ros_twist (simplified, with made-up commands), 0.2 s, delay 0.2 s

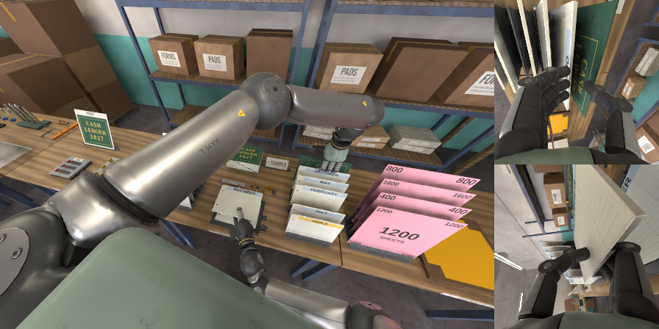R 424 209 131, 78 60 -18, -14 -12 -98, 0, tips 0 11 133, 23 28 148, 0 28 147, -23 28 147. L 682 -80 308, 27 -2 -96, 95 20 26, 21, tips 0 21 145, 23 -18 146, 0 -18 147, -23 -18 147. Base. Camera 127 32 819, 60 27 -75, 41 -91 0

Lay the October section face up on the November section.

right_twist: {linear: {x: -0.002, y: 0.002, z: -0.010}, angular: {x: 0.00, y: 0.00, z: 0.00}}
right_gripper: {position: 0.000}
right_thumb: {thumb_x: 0.000, thumb_y: 0.000, thumb_z: 0.000}
right_index: {index_x: 0.000, index_y: 0.000, index_z: 0.000}
right_middle: {middle_x: 0.000, middle_y: 0.000, middle_z: 0.000}
right_ring: {ring_x: 0.000, ring_y: 0.000, ring_z: 0.000}
left_twist: {linear: {x: -0.006, y: -0.010, z: -0.068}, angular: {x: 0.00, y: 0.00, z: 0.00}}
left_gripper: {position: 0.021}
left_thumb: {thumb_x: 0.000, thumb_y: 0.000, thumb_z: 0.000}
left_index: {index_x: 0.000, index_y: 0.000, index_z: 0.000}
left_middle: {middle_x: 0.000, middle_y: 0.000, middle_z: 0.000}
left_ring: {ring_x: 0.000, ring_y: 0.000, ring_z: 0.000}
cmd_vel: {linear: {x: 0.000, y: 0.000}, angular: {z: 0.00}}
